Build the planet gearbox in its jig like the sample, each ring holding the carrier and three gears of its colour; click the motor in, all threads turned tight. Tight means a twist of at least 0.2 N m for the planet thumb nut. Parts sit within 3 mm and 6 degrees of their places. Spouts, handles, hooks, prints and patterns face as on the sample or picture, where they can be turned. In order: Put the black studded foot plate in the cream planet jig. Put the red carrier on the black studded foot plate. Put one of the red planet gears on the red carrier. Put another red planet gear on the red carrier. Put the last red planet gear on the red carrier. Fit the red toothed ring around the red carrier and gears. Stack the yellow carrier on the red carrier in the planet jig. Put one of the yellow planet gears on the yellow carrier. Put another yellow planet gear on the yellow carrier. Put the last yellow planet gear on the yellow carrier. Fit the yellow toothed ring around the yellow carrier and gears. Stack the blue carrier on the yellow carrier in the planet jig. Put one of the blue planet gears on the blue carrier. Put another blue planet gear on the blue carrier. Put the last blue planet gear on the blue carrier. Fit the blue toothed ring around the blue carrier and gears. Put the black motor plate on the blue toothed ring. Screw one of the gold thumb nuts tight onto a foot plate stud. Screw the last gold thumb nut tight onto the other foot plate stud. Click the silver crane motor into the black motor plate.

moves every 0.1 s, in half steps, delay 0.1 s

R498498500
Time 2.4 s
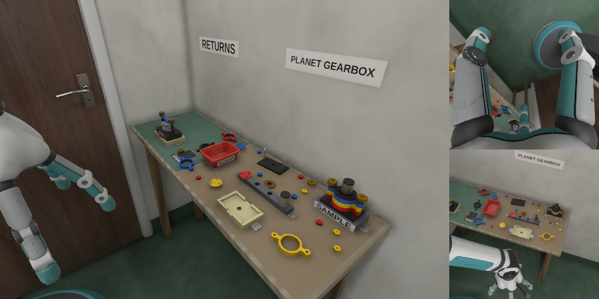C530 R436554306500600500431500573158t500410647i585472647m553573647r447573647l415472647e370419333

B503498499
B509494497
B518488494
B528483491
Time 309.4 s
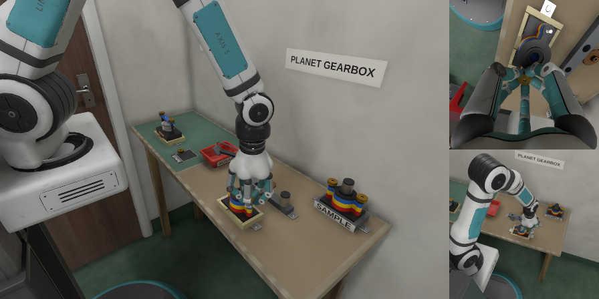C530 R513603372500600500600500506020t500482645i517493645m513514645r491516645l483497645e458455364

R499498497500554500500
R499498497501542498500
R498498499500498500500
Rt501514492i481516486m479486485r507479487l523497486
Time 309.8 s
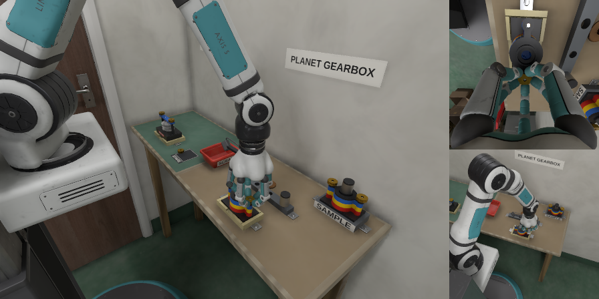C530 R513603372500600500596500471020t500483645i517492645m513514645r491515645l484495645e458455364

Rt501514492r507479487l522501486
hold
Rt501514492i481514486m481485486l521505487
Rt501513493i481509488m485485488r509483489l519505489
Rt500506497i492506495m492493495r504491495l509502495
Rt500499500i500501500m499500500r500499500l500499500
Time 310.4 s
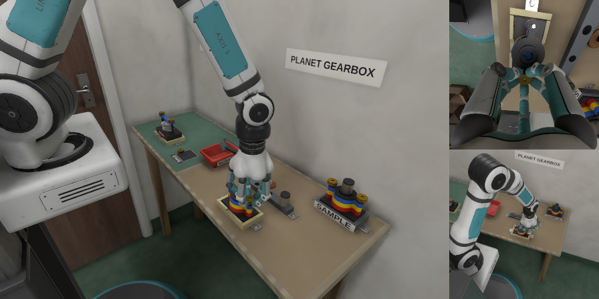C530 R513603372499600499598500479020t500483645i517494645m512515645r490515645l485492645e459455364

Ri501500500m500501500r499500500
Rr499500500l500499500
Rt500500499i501500499m500501499r499500499l500500499
Rt500499499i502500499m501502499r499501499l499499499
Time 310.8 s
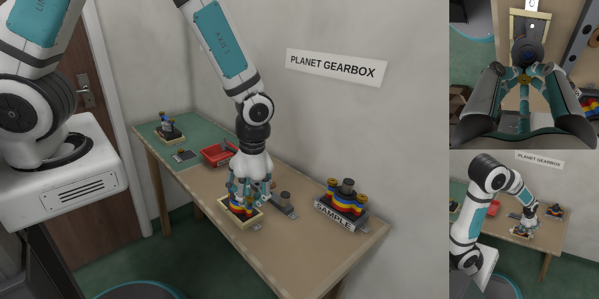C530 R513603372499600499598500478024t500480646i519493646m513516646r489516646l483491646e458455364

hold
Rt500499500i501500500
Rm500500501
hold
Ri499500500m499499500
hold
Ri500501500m500500499
R499492497t500496501i504499501m502503501r497503501l495499501
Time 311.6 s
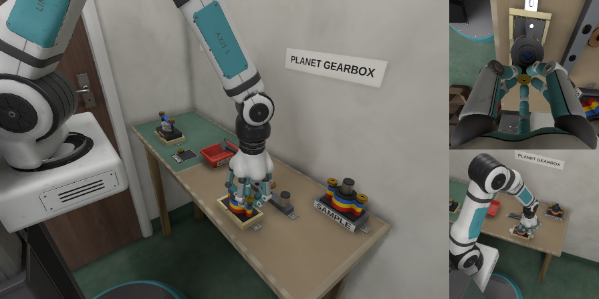C530 R513603372499600499598500478027t500479645i520493645m513517645r488517645l482490645e458455364

R499482497t500495501i505499501m503504501r497504501l494500501
R497472501t500495501m502504501r497504501l494501501
R494466506i503499501l496501501
R485474520m501502501
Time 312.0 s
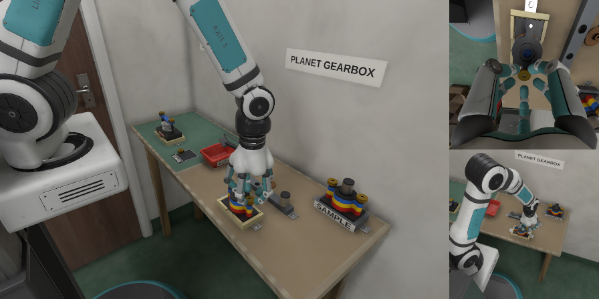C530 R513600372499600499598500478035t500474646i524492646m515520646r485521646l477491646e456453364

R473486538500496500500t500499500l498500500
R457496562500492500500
R444498583500490500500
R435498597502490501500r499501500
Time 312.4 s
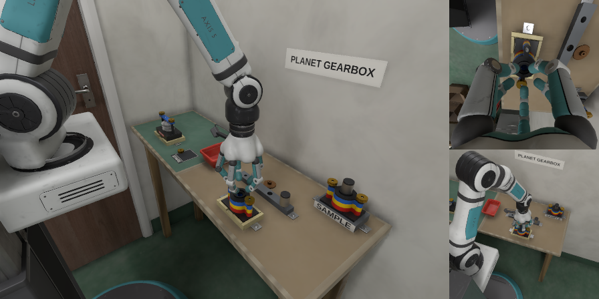C530 R506596382500600499598500482038t500473646i526491646m516522647r485522646l474491646e451451366

R431498602502490501500
R430498606502490501500
R428500605502488501500
R428500605502488501500
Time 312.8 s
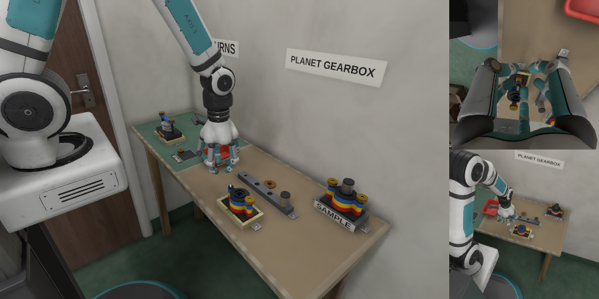C530 R492596405500600499599500489039t500473646i526491646m516522647r484522646l474491646e444449375

R428498605502490501500
R430498606502490501500
R430500606502490501500
R430500606502490501500
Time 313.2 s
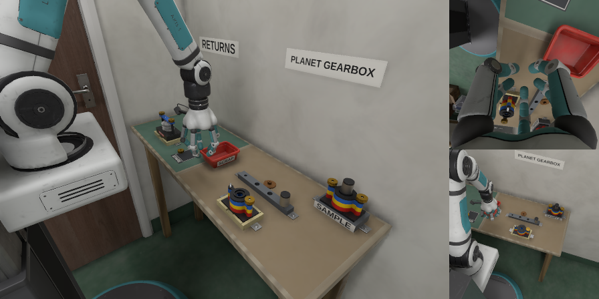C530 R479596425500600499600500496039t500473646i526491646m516522647r484523646l474491646e438450384

R430500606502488501500
R431512604502488501500
R433528602504490501500
R439546592504490501500
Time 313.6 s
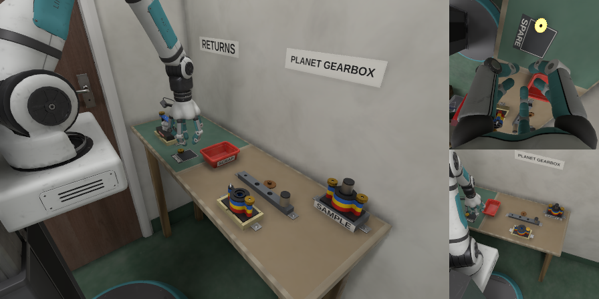C530 R462598450501600499600499505039t500473646i526491646m516522647r484523646l474491646e433453395

R450558576502492501500
R466552552502494501500
R480534529502496501500
R490514511
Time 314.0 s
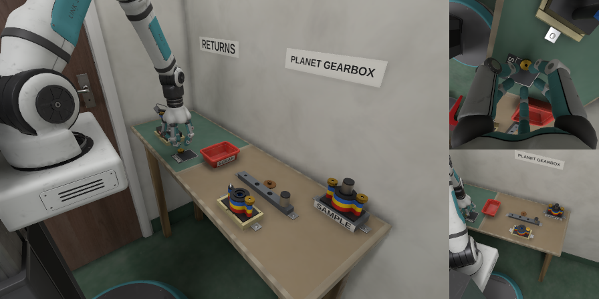C530 R453608464501600499599499510039t500473646i526491646m516522647r484523646l474491646e432462410

hold
R501500498
hold
hold
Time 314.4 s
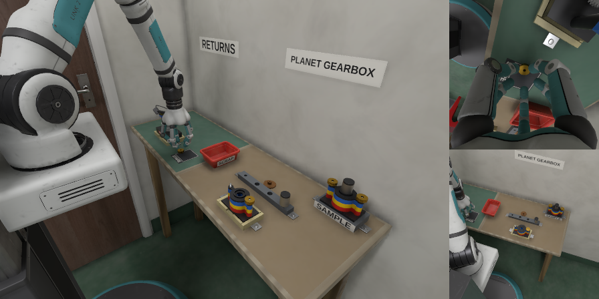C530 R452610466501600500599500511039t500473646i526491646m516522647r484523646l474491646e432463412

hold
hold
R501496496
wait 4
R499498497
hold
hold
hold
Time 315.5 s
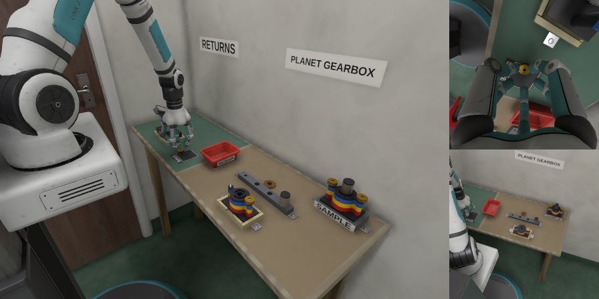C530 R452610466500600500599500511039t500473646i526491646m516522647r484523646l474491646e432463412

hold
R499500497
R499508497
R499518497
R498528499
R498534499
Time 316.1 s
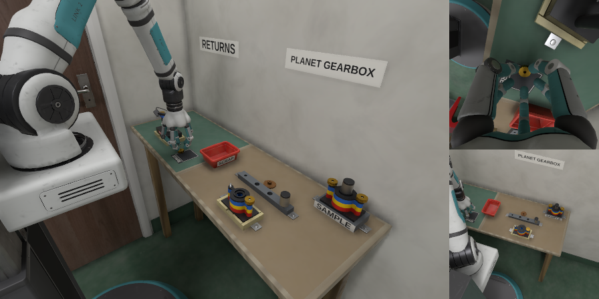C530 R452613466500600500599500511039t500473646i526491646m516522647r484523646l474491646e432464413

R499528497
R501516498502498501500t500501500i499501500m499498499l501501500
R501506498t500504500i496502500m497496499r502497500l504502500
R499504497500500500500m497496500r504494500
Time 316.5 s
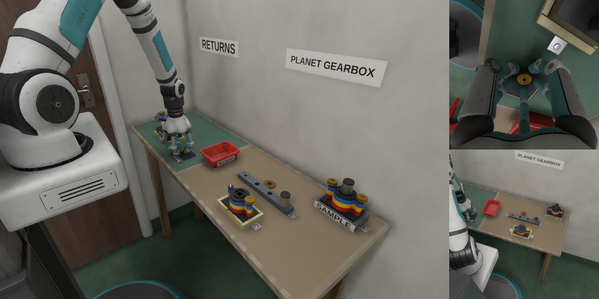C530 R451618466500600500599500512039t500473646i526491646m516522647r484523646l474491646e433468417

Rt500504500i495501500m497497500r505493500l504502500
R499500497t500504500i495501500m497497500r503496500l504501500
Rt500504500m497497500r502497500l504501500
Rt500500501i499500500m499499500r501499500l501500500
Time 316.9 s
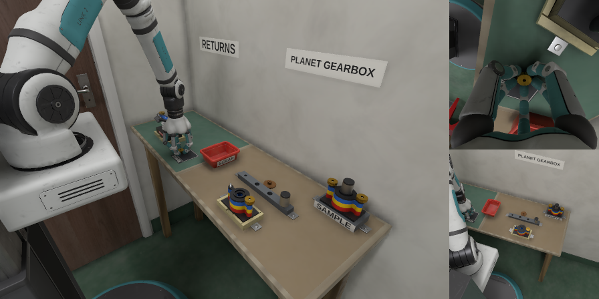C530 R451619466500600500599500512026t500479646i520493647m512517646r488517646l479493647e433469417

Rt500502498i495502497m497496497r504495497l505502497
Rt500505497i491503495m495492495r506492495l509503495
Rt500507496i489504494m494491494r507490494l510503494
Rl509503495
R501496498r506492495
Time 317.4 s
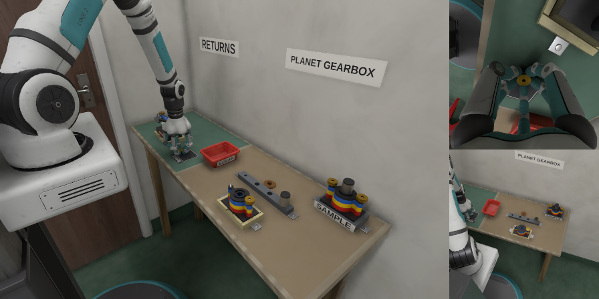C530 R451619466500600500599500512022t500480645i518494646m511515645r489515645l482494645e433469417

R501490498
R501478496
R503456490500494500500l508503496
R507434483500486500500
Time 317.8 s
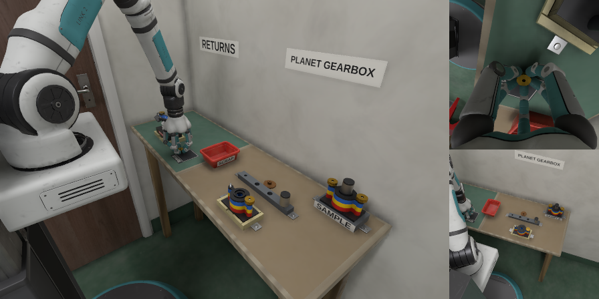C530 R451618466500600500599500512021t500480645i518494645m511515645r489514645l482494645e433467416

R519422466500468500500
R532422447500450500500
R547438427500434500500
R556460413500426500500
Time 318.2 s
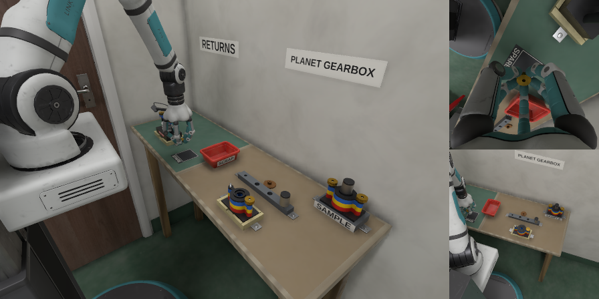C530 R456603459500600500594500534021t500480645i518494645m511515645r489514645l482494645e432457404

R559480408500424500500
R559492408498424499500
R560498406498424499500
R558500405498424499500
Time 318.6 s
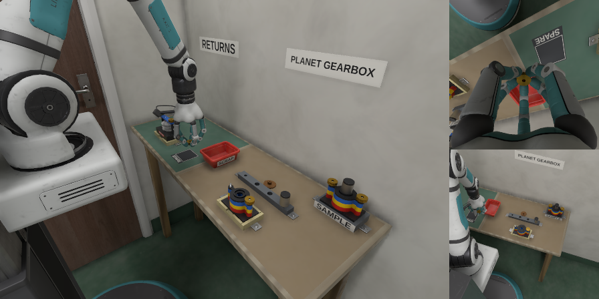C530 R468597441500600501563499578021t500480645i518494645m511515645r489514645l482494645e435451391

R560498406500426500500
R560498406500426500500
R560500406499424497500m494494496
R560500406499424497500
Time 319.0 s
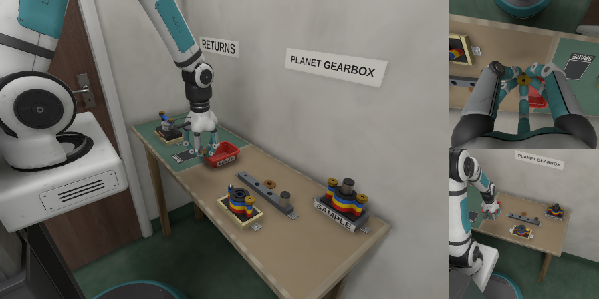C530 R481597421499600501513499599021t500480645i518494645m511515645r489514645l482494645e440450382

R560500406498424499500
R559500408498424499500
R552500416499428497500
R545498426501434498500
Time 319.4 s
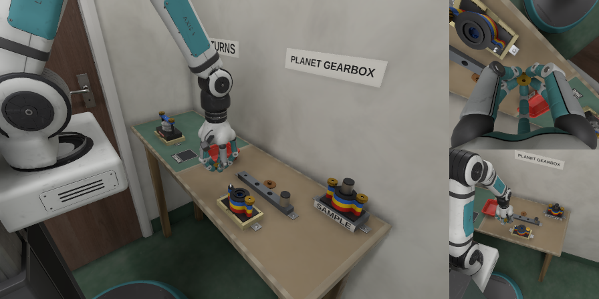C530 R492597404499600500464499593021t500480645i518494645m510515645r489514645l482494645e445449375

R534498446498446499500
R522500465498464499500
R510500482498482499500
hold
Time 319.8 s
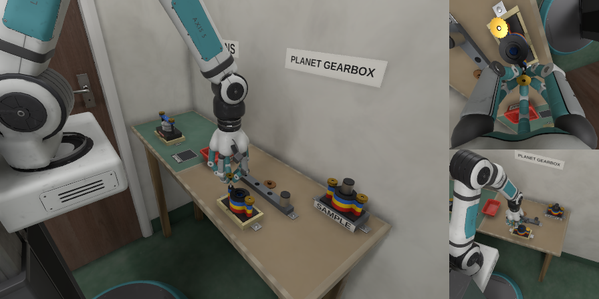C530 R501597390499600500426500568021t500480645i518494645m510515645r489514645l482494645e448450370

hold
hold
hold
hold
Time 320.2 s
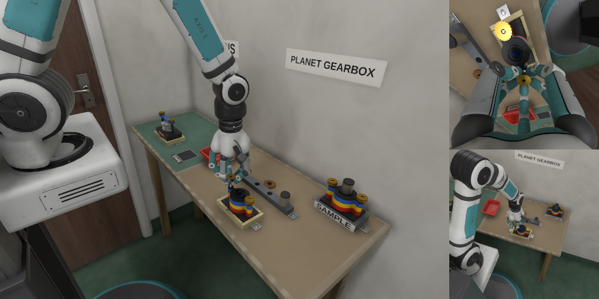C530 R501597389500600499425500566021t500480645i518494645m510515645r489514645l482494645e448450370

hold
R498500499
hold
R498498499
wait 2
Ri489503494m495493496
hold
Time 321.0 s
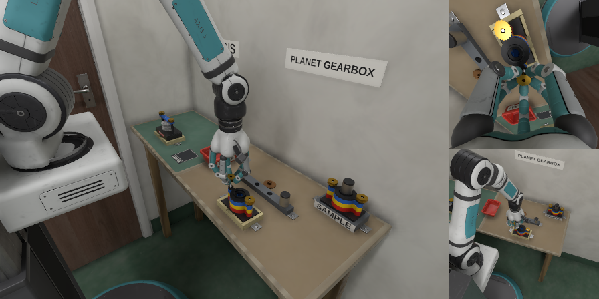C530 R501597389500600499425500566021t500480645i518494645m510515645r489514645l482494645e448450370

hold
R499500497
R498504499
R498508499
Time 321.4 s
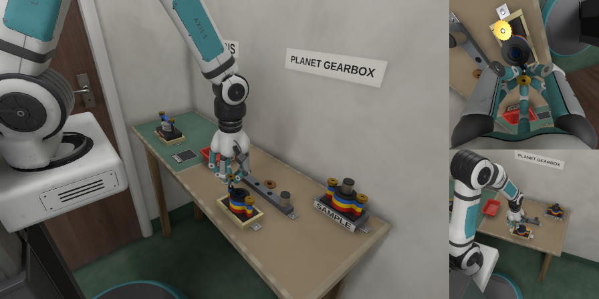C530 R501598389500600499425500566021t500480645i518494645m510515645r489514645l482494645e448450370

R500510500
R500508500
R498506499
R499506497
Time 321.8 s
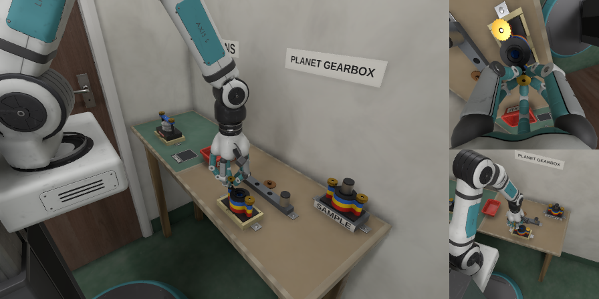C530 R501600389500600499425500566021t500480645i518494645m510515645r489514645l482494645e450451371

R499508497
R499508497
R498508499
R498506499
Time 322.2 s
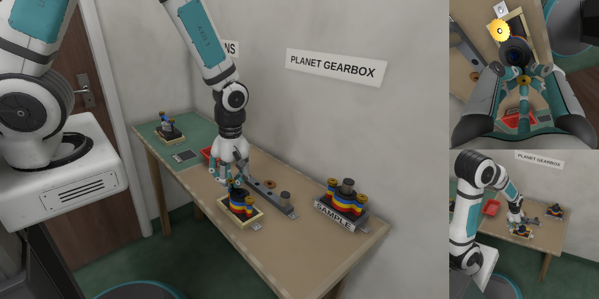C530 R501602389500600499425500566021t500480645i518494645m510515645r489514645l482494645e452452371

hold
R501498498
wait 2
Rt500506497i488505494m494492495r507490494l510502495
R501498498501508498500t500507497i487505493m493491495r507489493l511503495
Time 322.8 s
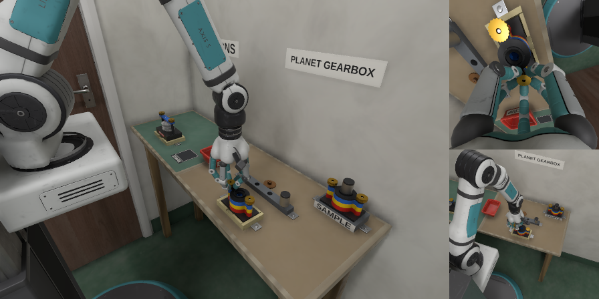C530 R501602389500600499425500566021t500481645i518494645m511515645r489514645l482494645e452452372

R501498498501544498500
R501498498500582500500
R501500498500602500500t500507496m493491494l511503494
R501500498500606500500
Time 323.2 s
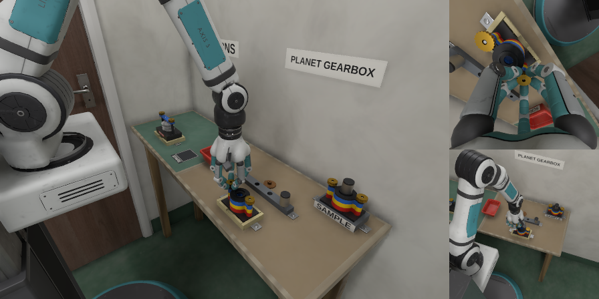C530 R501602389500600500457500590021t500481645i518494645m511515645r490514645l482494645e452452372

R501498498500606500500
R501498498500604500500
R499498497501604498500
R499498497501606498500
